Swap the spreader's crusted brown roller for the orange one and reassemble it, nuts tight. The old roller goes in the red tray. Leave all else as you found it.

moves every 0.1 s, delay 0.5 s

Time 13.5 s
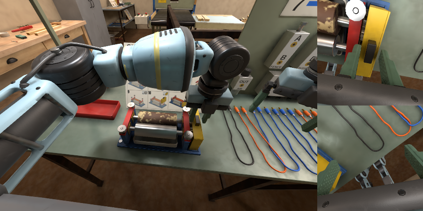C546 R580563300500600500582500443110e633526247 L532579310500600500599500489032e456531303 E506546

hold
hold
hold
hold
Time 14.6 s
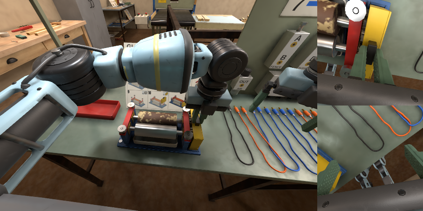C546 R580563300500600500582500443110e633526247 L532579310500600500599500489013e455531304 E506546

L492456500e498477494
L482471501e484479497
L467484502e466483502
L453494502e453493507
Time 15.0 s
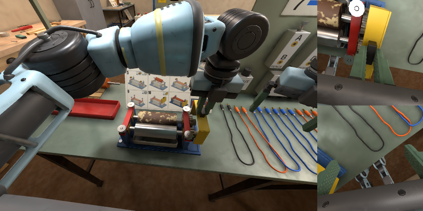C546 R580562299500600499582500443110e633525247 L533565310500600500599500488013e457524302 E506546

L446499502e445500507
L444500502499500500500e444503504
L443500501e445505501
L443500501e444499494
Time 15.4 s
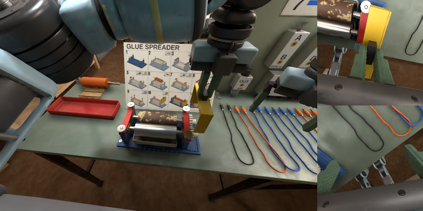C546 R580563300500600500582500443110e633525247 L528549310500600501599500488013e455514299 E506546

L444500502e446494488
R499500500500500500460 L443500502e447500486
R493501504501503500460 L443500502e449506485
R485503508500507500460 L443500502e452509483
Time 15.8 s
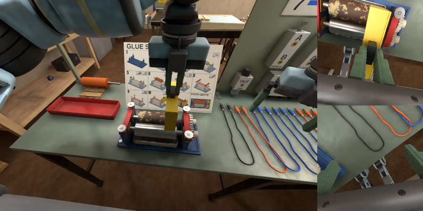C546 R580562300500600500582500443110e633525247 L508548311500600501599500488013e433512301 E506546

R475505512500513500460 L443500502e453511480
R467507515500517500460 L444500501e455511477
R463507517500519500473 L444499501e458509474
R462507518500519500500 L444499502e461505470
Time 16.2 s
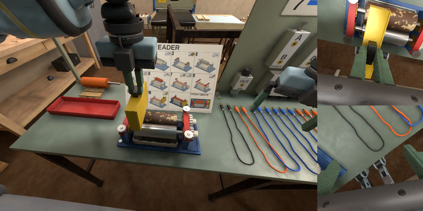C546 R580562300500600500582500443100e633525247 L480548312500600500599500488013e409512297 E506546

R462508519501519500500 L443500502e464505468
R462508519501519501500 L443500502e467510469
R461507518501519501500 L443499502e470515470
R462507518501520500500 L444501501e474515471
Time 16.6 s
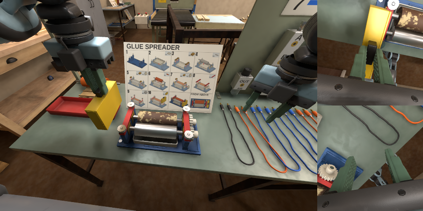C546 R568565305500600500569500427042e628523255 L456548312500600500599500488013e389516289 E506546

R462508518501520500500 L445506501e477517472
R462507518501519501500 L448514501e479517471
R463508518500519501500 L456529501499501500500e482519473
R465506518501518500500 L468540501e486520478
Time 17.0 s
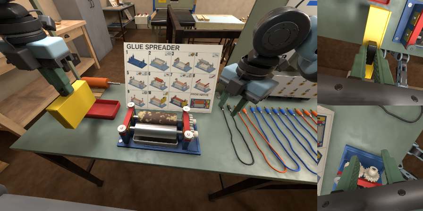C546 R551568314500600500545500411037e616520268 L431549314500600501599500488013e372520275 E506546

R472506514501514500500 L482549500500500501500e489518481
R481504509501509501500 L493551499
R491502504500505501500 L498543499
L500531499
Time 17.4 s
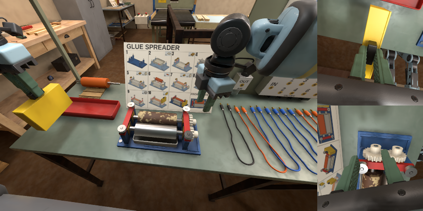C546 R535571321500600500517500401037e602519279 L408553314501600500599500488013e362527262 E506546

L501520500
L500512500
L500505500
hold
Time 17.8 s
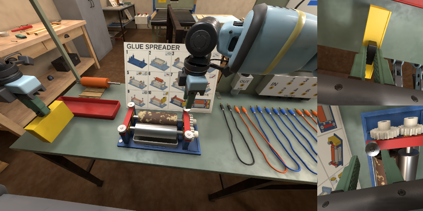C546 R524574327500600500498500400037e590519285 L401574314500600500599500488013e357535254 E506546

hold
R502504498 L500501500499500500519
R503509496500499500500 L500500500499501500500
R502515497 L500495500500503500500
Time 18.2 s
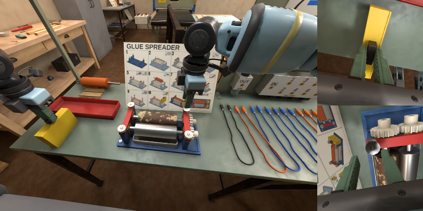C546 R524573327500600500497500400037e589519286 L401582315500600500599500488013e356538253 E506546

R501517498 L501487500500508500508
R501516498 L505483499500523500500
R501512500 L511483499500538500500
R500506500 L520489498499547500500
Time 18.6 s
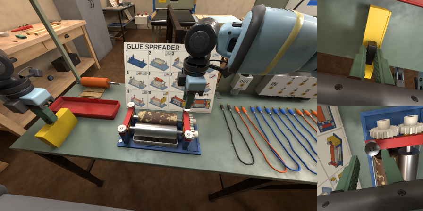C546 R524574326500600500498500400037e589519285 L401582315500600500599500488022e356538253 E506546

L527495496499550500500e507493513
L531499495500551499500e507493514
L532499495500551499500e508495516
L532500495500550500500e510497519
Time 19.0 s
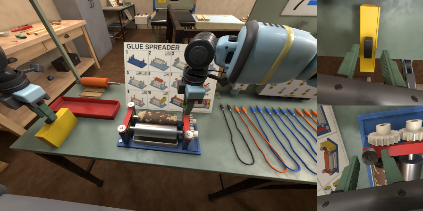C546 R525581325500600500498500400037e591523286 L403577314500600501593500464037e356537254 E506546

L533500495500551500500e512495520
L533501495499551499500e512496520
L532500495499550499500e513496520
L532500495500551499500e515496521
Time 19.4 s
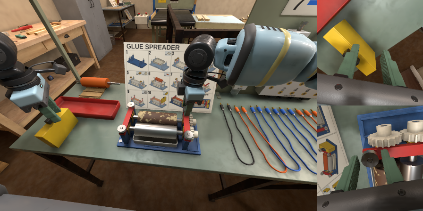C546 R525582325500600500498500400037e591523286 L414574312500600500543500410037e359534259 E506546

L532500495500551500500e516498522
L532500495500551500500e518496522
L532500495500551499500
L532499495500550499500
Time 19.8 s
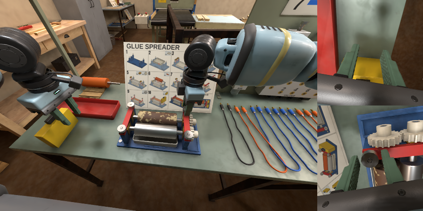C546 R525582325500600500498500400037e591523286 L428574310500600500469500405037e364533267 E506546

L532500495500551499500
L532500495500550500500e523499521
L532501495500550500500e525498521
L532500495500550499500e525499519
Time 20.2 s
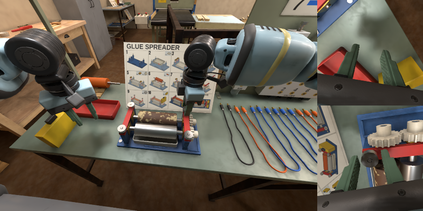C546 R525582325500600500498500400037e591524286 L442575308500600500412500453037e371531277 E506546

L530502496500550499500e524502517
L521508497500545500500e519505513
L513513498500538500500
L505515499500522499500
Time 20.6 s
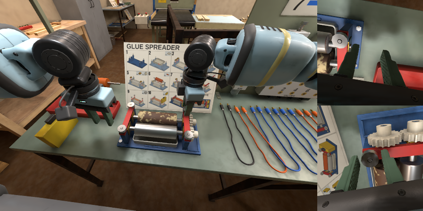C546 R525582325500600500498500400037e591523286 L456575305500600500404500527037e381531287 E506546

L501514499500508499500
L500509500
L500503500
hold
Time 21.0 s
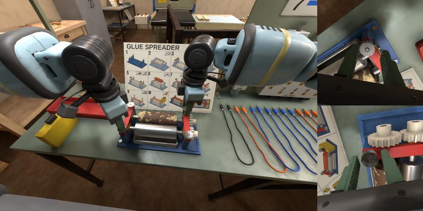C546 R525582325500600500498500400037e591524286 L467577304500600500444500583037e391532294 E506546

hold
hold
R501500501500499499463 L500500499500500501463
hold
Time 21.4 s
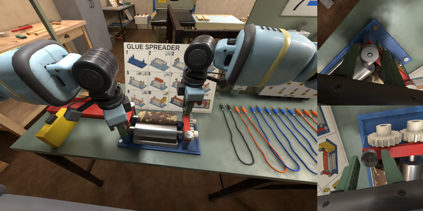C546 R525582325500600500498500400037e591524286 L468582304501600500456500590037e391535295 E506546

R500500500500500500500
hold
R500500500500497500500 L500500500500496500500
R500500500500477500500 L500500500500477500500
R500500500500456500500e501503500 L500500500500456500500e499496499
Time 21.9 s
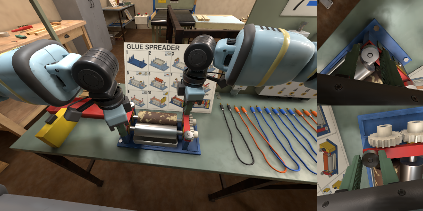C546 R525582325500600500499500400027e591524286 L468582303500600500456500590028e392535295 E506546

R500500500500446500500 L500500500500446500500
R500500501500444499500 L500500500500444500500
R500500501500444499500e500504501 L500500500501444500500e499495499
R500500501499444499500 L500500500501444500500
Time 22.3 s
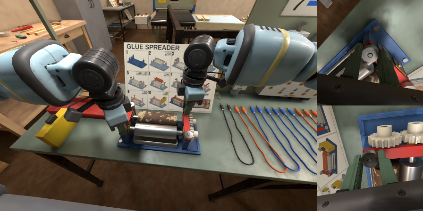C546 R525582325500600500505500400026e591524286 L468582303500600500450500587026e392535295 E506546

R500500500499444499500 L500500500500444500500e501492499
R500500501499444499500 L500500500500444500500
R500500501500445499500 L500500500500444500500
R500500501500444498500e499502501 L500500500500444500500e500495500
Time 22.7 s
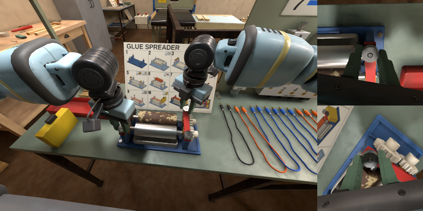C546 R525582325500600501575501434026e591526286 L468581303500600500403500525026e391534295 E506546

R500500501500444498500 L500500500500444500500
R499500501500444498500 L500500500500444500500e501494499
R499500501500444499500 L500500500500445500500
R499500500500445499500e500501500 L500500500500445500500e502493499
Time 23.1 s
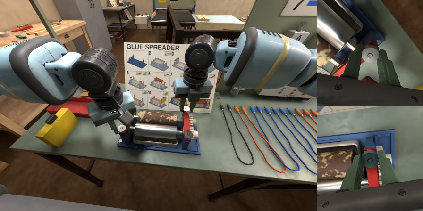C546 R525582325499600500599501511026e592528287 L468582303500600500417500445026e391531295 E506546

R499500500501445499500 L500500500500444500500
R499500500500444499500 L500500500500444500500e502493499
R499500500500444499500 L500500500500444501500
R499500500500444499500 L500500500500444501500
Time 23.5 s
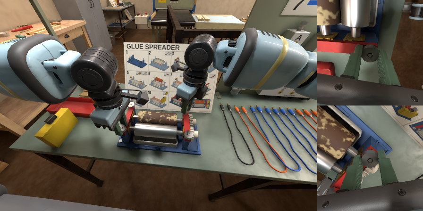C546 R525582325500600500558501581026e592530287 L468581303500600500485500401026e391529294 E506546

R499500500500444500500e500503500 L500500500501444500500e501492498
R499500500499443500500 L500500500501444500500
R499500500499444499500 L500500500500444501500
R499500500499444499500e499501500 L500500500500444500500e501491498
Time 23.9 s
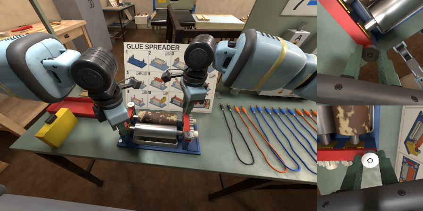C546 R525582325500600500479500598026e591531287 L468581303500600500563500423026e391526293 E506546

R499500500499444499500 L500500500500444500500
R499500500499444499500 L500500500500444500500
R499500500500444499500e499502501 L500500500500445500500e501491498
R499500500500448499510 L500500500500448500510
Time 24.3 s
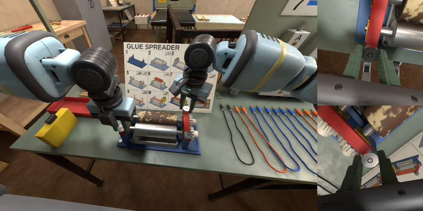C546 R525582325500600501413500550026e592533287 L468581303500600500600500495026e391524293 E506546

R499500500500468499508 L500500500500468500509
R500500500500488499500 L499500501500488500500
hold
L500500500
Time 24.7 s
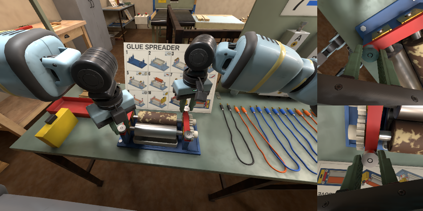C546 R525582325499600500405500469026e592535288 L468581303500600500570500571026e391521292 E506546

hold
hold
R500500500500523500500 L500500500500523500500
R500500500500546501500e499495500 L500500500500546500500
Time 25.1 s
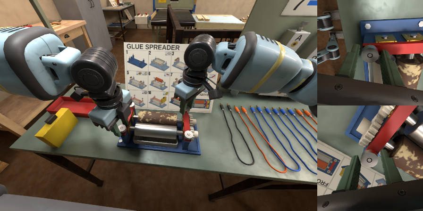C546 R525582325500600500425500434034e591535288 L468581303500600500537500593035e392518292 E506546

R500500500501555501500 L500500500500555500500
R500500501501556500500 L500499500500556500500
R500501500500556501500e500498500 L500500500500556500500e500505501
R500500500500556501500 L500500500500556500500
R501500500500556500500 L500500500500556500500
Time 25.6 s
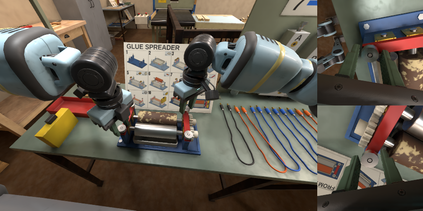C546 R525582325500600500411500454034e591535288 L468581303500600500558500581035e392519292 E506546

R500500500501555500500e499496500 L500500500500555500500
R500500500501556501500 L500501500500556500500e501503501
R500499500500556501500 L500500500500556501500
R500500500500556501500e499496500 L500500500500556501500
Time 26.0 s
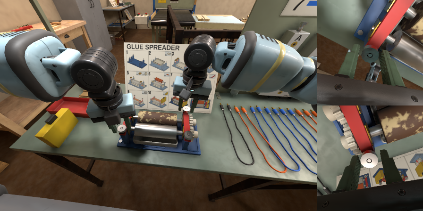C546 R525582325500600500406500535034e592533287 L468581303500600500599500512035e391522292 E506546

R500501500500556501500 L500500500500556500500
R500500500501556501500 L500500500499555500500
R500500500501555500500e500494499 L500500500500555500500e500505501
R500500500500555500500 L501500500500556500500
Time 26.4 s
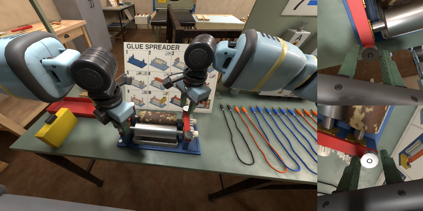C546 R525582325500600501463499593034e592532287 L468581303500600500575500434035e391525293 E506546

R500499500500556501500 L500500500500556500500
R500501500500556501500e500495499 L500501500500556500500e500505502
R500500500500556501500 L500500500500556500500
R500499500501556501500 L500500500500556500500
